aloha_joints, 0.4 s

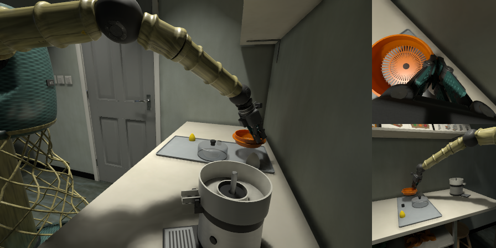R joints 100 21 41 53 111 32 30, 1112 -284 983, 55 1 -84, 0 -100 0, 3. Torso joints 770. Base. Camera 612 -894 1233, 23 94 -26, 97 -24 2
[1.747, 0.373, 0.716, 0.923, 1.932, 0.552, 0.525, 0.03, 0.770, 0.000, 0.000, 0.000]

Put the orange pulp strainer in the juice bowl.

[1.933, 0.470, 0.567, 1.170, 1.860, 0.520, 0.717, 0.00, 0.770, 0.000, 0.000, 0.000]
